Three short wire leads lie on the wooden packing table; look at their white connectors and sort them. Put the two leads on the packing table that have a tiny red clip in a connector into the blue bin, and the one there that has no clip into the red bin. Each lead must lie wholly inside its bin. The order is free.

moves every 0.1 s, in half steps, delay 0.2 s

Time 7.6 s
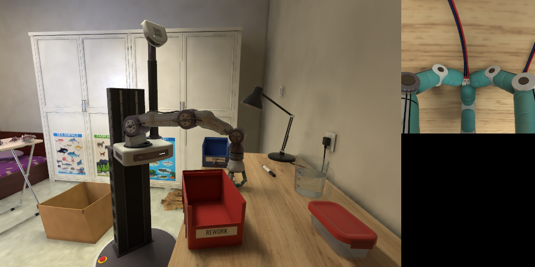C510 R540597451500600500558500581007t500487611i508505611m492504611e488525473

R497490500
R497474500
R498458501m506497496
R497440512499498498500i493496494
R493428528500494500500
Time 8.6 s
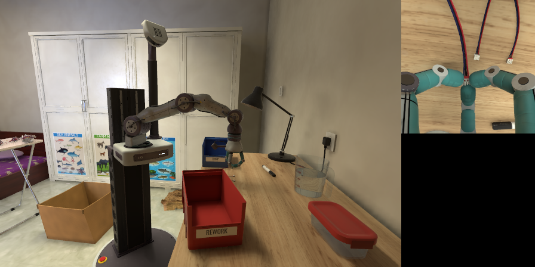C510 R538577464500600500547500588006t500488611i508504611m493504610e485508479

R484438616501460502500
R484440616501460502500
R482444617500460500500
R483452622500460500500
R483460625500460500500
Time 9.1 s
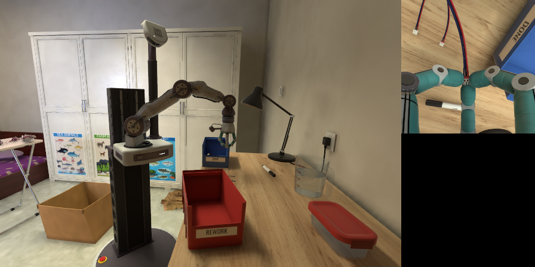C510 R535561493500600500514500599006t500488611i508504611m493504610e479492495

R484472629501460502500i493495493m505497497
R484484629501460502500
R483494625500460500500
R484500616500464500500
R489510596500472500500
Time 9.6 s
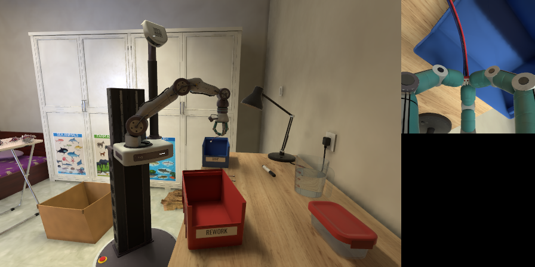C510 R531554525500600500480500598006t500488611i508504611m493504610e475489511

R491524569500484500500i493494493
R494524539i493494493
R496514515502498499500i493494493
Ri493494493
Ri493494493
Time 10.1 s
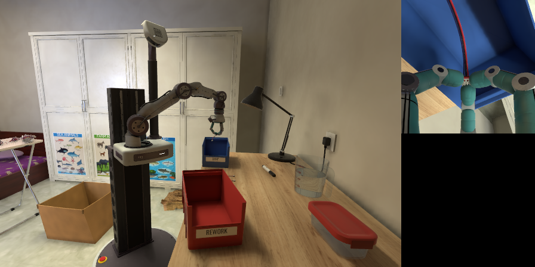C510 R529557544500600500464500593006t500488611i508504611m493504610e475493522

Ri493494493m504497497
Ri493494493m504497497
Ri493494493m504497497
R499500496i493494493m504497497
Ri493494493m504497497
R499500496i493494493m504497497
Ri493494493m504497497
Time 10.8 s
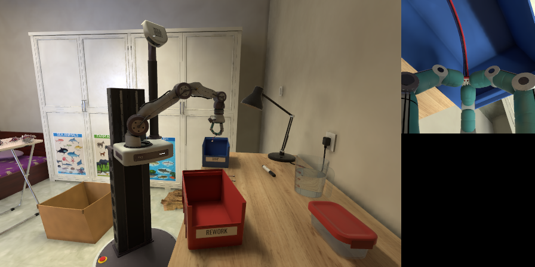C510 R529557544500600500463500593006t500488611i508504611m493504610e475493522

Ri493494493m504497497
Ri493494493m504497497
R499504498i493494493m504497497
R500520503500502500500i493494493m504497497
R500540507500504500500i493493493
R499564508500504500500i493493493
R499584506i493493493m504497498
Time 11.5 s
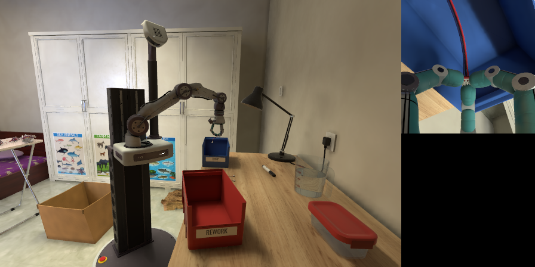C510 R529560544500600500464500593006t500488611i508504611m493504610e476494523

R498600501500502500500i493493493m504497498
R500606500i493493493
R499598498i494494493m503497498
R499582498i494494493m503497498
R496558498i494494493m503497498
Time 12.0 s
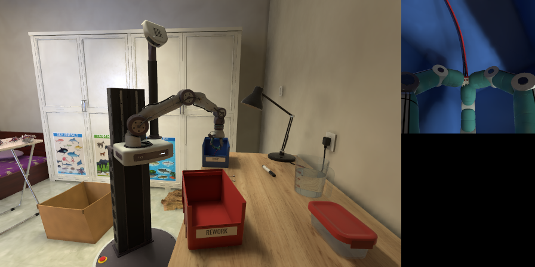C510 R529583546499600500466500594005t500488611i507504611m494504610e480502525

R496540498i494494493m503497498
R499518498i494494493m503497497
R499506498i494494493m504497496
Ri494494494m505496496
Ri494494495m505496496
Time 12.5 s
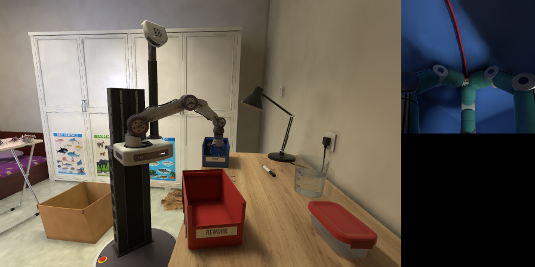C510 R529595546500600500466500594006t500488610i507504610m493504611e483509527

Ri494494495m505496496
Rt500502499i497497498m502498498
Rt500500499i501501500m500500501
Rt500498499i503502500m498501500
Rt500496499i505503500m496502499
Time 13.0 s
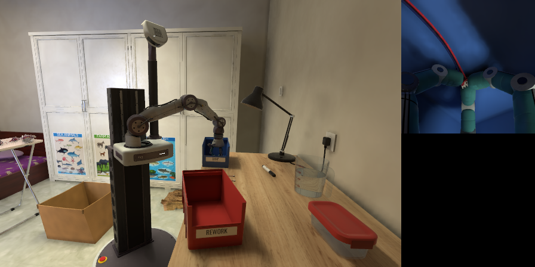C510 R529595546500600500466500594006t500487611i506504609m492504611e483508527

Rt500489500i512507501m488507499
hold
Rt500496501m492504500
hold
Ri502501501
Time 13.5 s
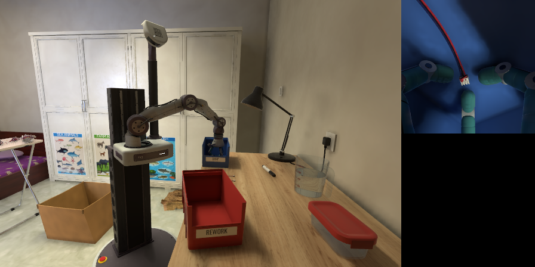C510 R529595546500600500466500594029t500476611i517510610m482510611e483508527

hold
R499494498
R499486498
R499470498
R499456498
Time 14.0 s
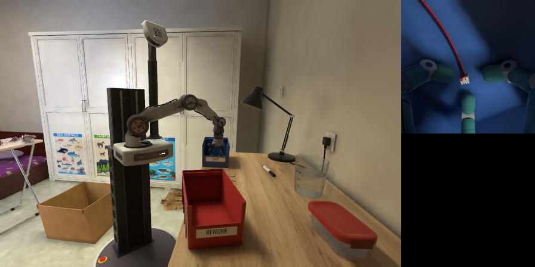C510 R529594546500600500466500594032t500478611i520511611m480511611e483508527

R499434498
R499414498
R499390498500506500500
R498374497500516500500
R503384468500528500500
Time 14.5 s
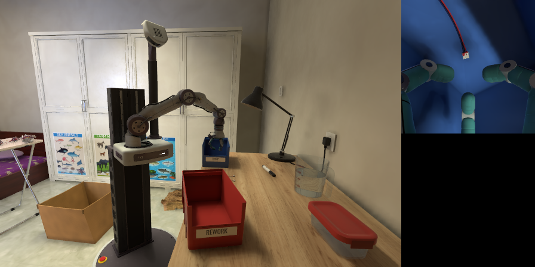C510 R529579546500600500466500594032t500478611i520511611m480512611e480502525

R512416426500538500500
R521452387500544500500
R527480368501544502500
R528500363500544503500
R528512363501544502500
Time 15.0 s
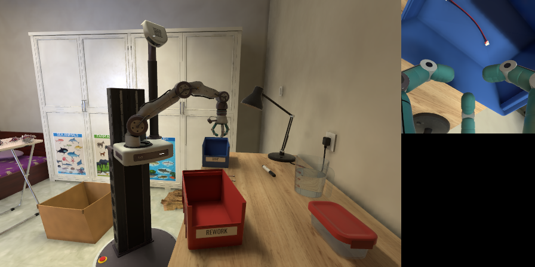C510 R533557530501600500494500600032t500478611i520511611m480512611e477492517

R524528365500542500500
R524544371500542500500
R522566382500544500500
R520586396499544498500
R516598414499540498500
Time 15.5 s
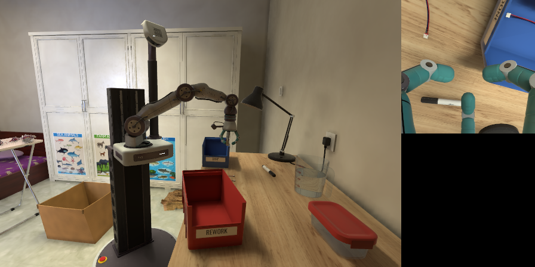C510 R539563497499600500531500595032t500478611i520511611m480512611e482496500

R512596432499536498500
R507584452499526498500
R504568475
R500544490
R499520498
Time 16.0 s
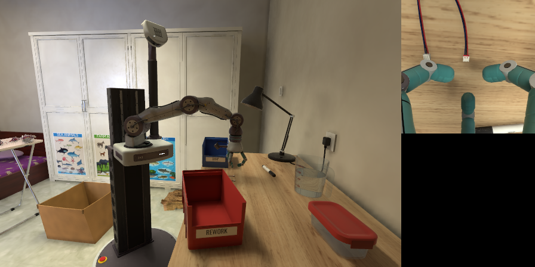C510 R543585479499600500558500582032t500478611i520511611m480512611e488510489

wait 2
R497498500500500500500
hold
R497502500t500505500i496497500m504498500
R497516502
R497528502500502500500t500504500i495497500m504498500
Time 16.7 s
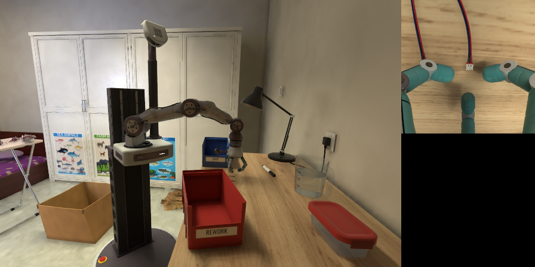C510 R543589478500600500558500582032t500478611i520511611m480512611e490514488

R497532502t500503500i495497500m504498500
R497528502500502500500t500503500i495497500m504498500
R497520502t500503500i495497500m504498500
R498514501t500504500i495497500m504498500
Rt500504500i495497500m504498500
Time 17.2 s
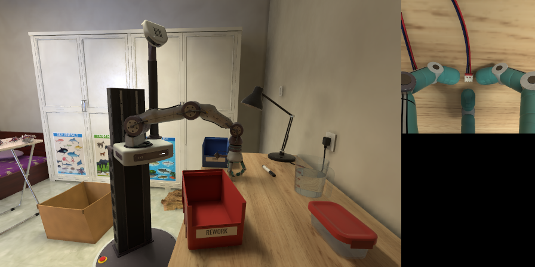C510 R543595479499600500559500581018t500484611i513507611m486508611e491517488

R497504500t500504500i496498500m504498500
Rt500504500i496498500m504498500
Rt500500499i499499499m501499499
Rt500501498i496498497m504498497
R497502500t500503497i494496495m506496495
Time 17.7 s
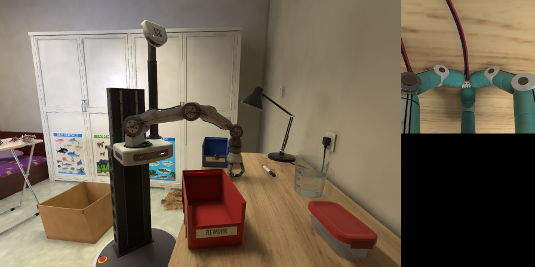C510 R543597479500600500559500581007t500489611i507504611m490506611e491518488

R497494500
R497482500t500504498
R497466500
R496450501500502500500
R495430504500508500500
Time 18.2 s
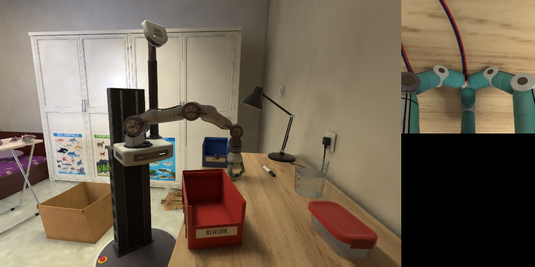C510 R543596479499600500559500581006t500489610i506504610m491505610e491517488

R496416508500518500500
R494410515499532498500
R490410520500546500500
R488412524500554500500
R487416530500558500500
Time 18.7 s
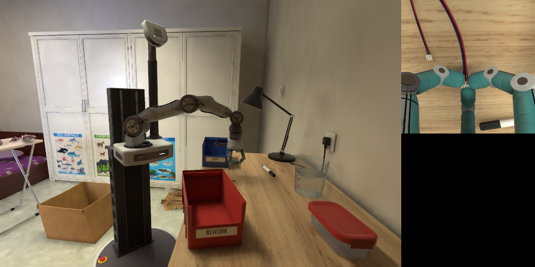C510 R543579480500600500568500573006t500489610i506504610m491505610e487508489

R482424543500558500500
R477436557500556500500
R472452570500556500500
R468466578500556500500
R467478584501556502500
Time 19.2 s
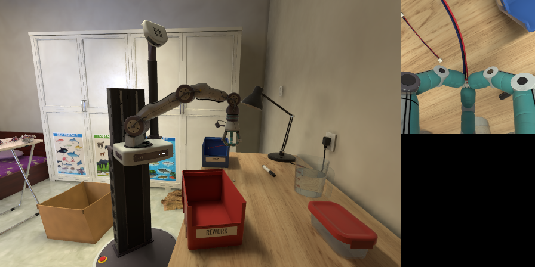C510 R540559490500600500594500533006t500489610i506504610m491505610e482496495

R467488584500556503500
R467494584500556500500
R467498584500558500500
R467500584500558500500
R468506581500552500500
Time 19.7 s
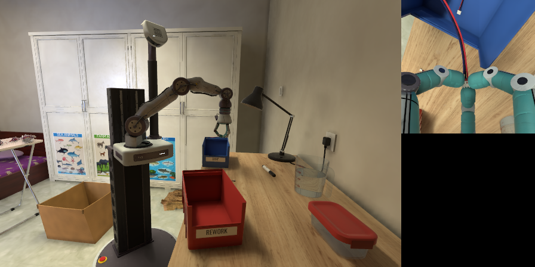C510 R532554510500600500599500485006t500489610i506504610m491505610e475488505

R473518567500538500500
R480524547500522500500
R489518523
R495506506t500504497i495496495m505496497
hold
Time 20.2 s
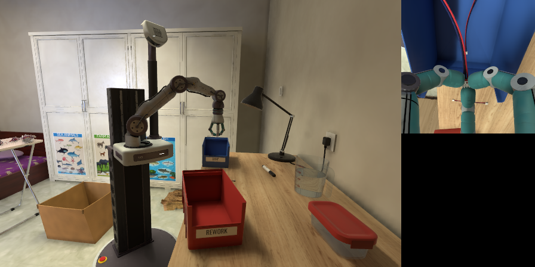C510 R526557529500600500586500449006t500489610i506504610m491505610e471486514

hold
R499518498500502500500
R500538497500504500500
R500562497500504500500
R499578498
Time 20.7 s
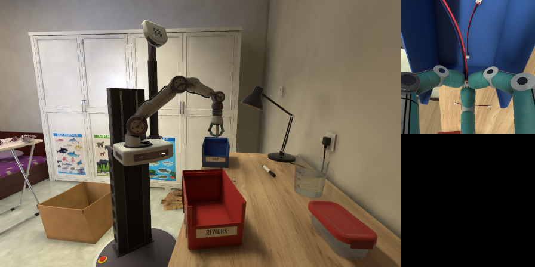C510 R525559530500600500586500448006t500489610i506504610m491505610e471486515

R497594500500502500500
R499602498i495496496m505496497
R498594497i495496496m505496497
R498580497i495496496m504496497
R497556500i495496495m504496496
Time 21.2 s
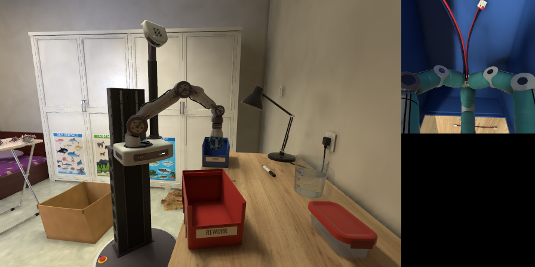C510 R525579530499600500584500446006t500489610i506504610m491505610e477493516

R497540500i495495495m504496496
R499520498i495495495m504496496
Ri495495496m504496497
Ri495495496m504496497
Ri495495496m504496497
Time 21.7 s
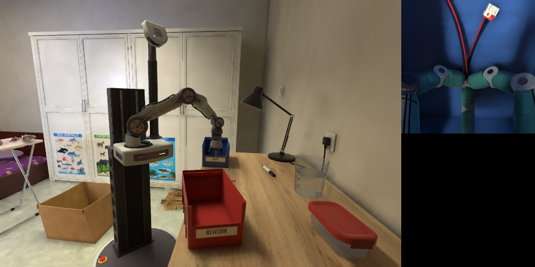C510 R525593530499600500584500446006t500489610i506504610m491505610e482500518

Ri495495496m504496497
Ri495495495m504496497
Rt500503498i496496497m503497498
Rt500501499i499499499m501499499
Rt500499500i501501500m499501500
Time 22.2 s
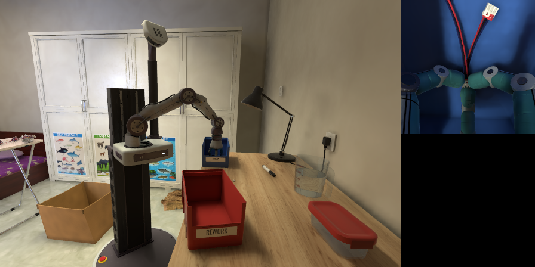C510 R525593530500600500584500446006t500489610i506504610m491505610e482500518

Rt500497500i503502500m497502500
Rt500494500i505503500m495503500
Rt500490501i512507501m492505501
Rm493504501
Rm495503501
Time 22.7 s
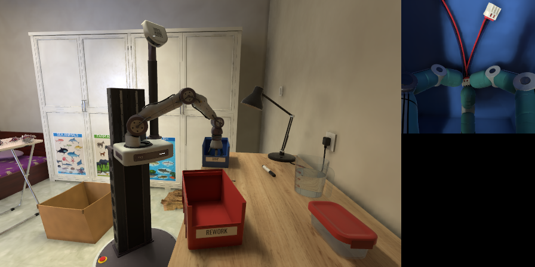C510 R525593530500600500584500446012t500486610i509505610m488507610e482500518

hold
hold
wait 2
R497498500
R497490500
R499480498
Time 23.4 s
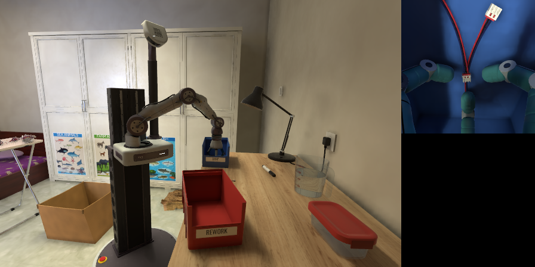C510 R525593530500600500584500446031t500477611i519511611m481511611e482500518

R499466498
R499450498
R499426498
R499406498500498500500
R499392498500484500500
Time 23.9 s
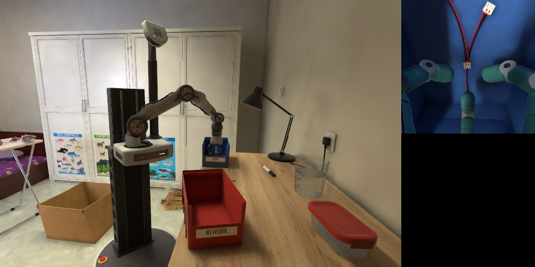C510 R525585530500600500584500446031t500478611i519511611m481511611e480496517

R500392493500468500500
R506408468500454500500
R514430438501446502500
R521460410501444502500
R524486395501442502500
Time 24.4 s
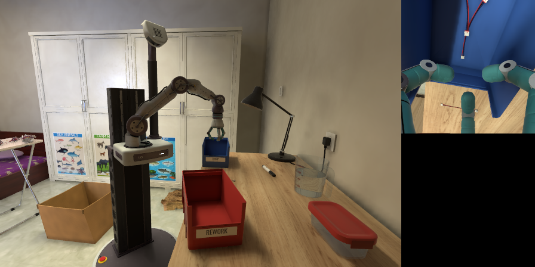C510 R526560526501600500595499467031t500478611i519511611m481511611e472487514

R525504389501442502500
R525514389500442500500
R526526394502442499500
R524538398502442499500
R522550402500442500500
